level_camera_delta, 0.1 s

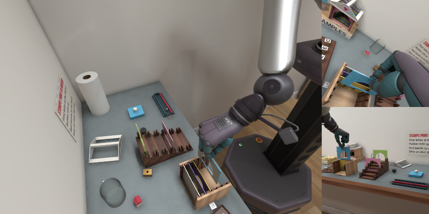R 109 440 260, -10 99 -2, -96 -10 -24, 0, tips 15 40 124, 17 52 126, 6 45 63, -10 42 56, -22 42 51. Base. Camera 628, -5 68 73, 100 7 0

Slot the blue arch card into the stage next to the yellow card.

R502506493500501500500t502511496i501489495m500500500r500500500l500500500 B500500500
